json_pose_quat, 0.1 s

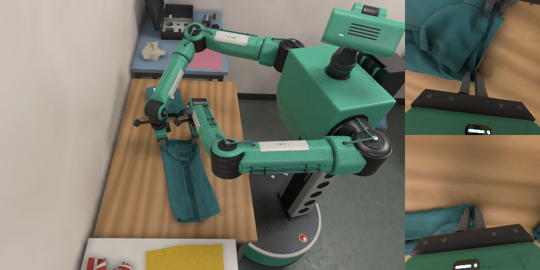R 616 -208 16, -9 4 -100, 0 -100 -4, 11. L 477 -191 17, 9 4 -100, -1 -100 -4, 11. Base. Camera 684 582 999, -20 -62 -76, -97 25 5
{"right": {"position": [0.616, -0.208, 0.016], "rotation": [0.020, -0.999, -0.001, 0.043], "gripper": 0.011}, "left": {"position": [0.477, -0.191, 0.017], "rotation": [0.022, -0.999, 0.007, -0.044], "gripper": 0.011}, "base": [0.000, 0.000, 0.000]}

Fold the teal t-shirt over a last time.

{"right": {"position": [0.616, -0.203, 0.015], "rotation": [0.018, -0.999, -0.001, 0.044], "gripper": 0.007}, "left": {"position": [0.477, -0.186, 0.016], "rotation": [0.022, -0.999, 0.007, -0.043], "gripper": 0.007}}
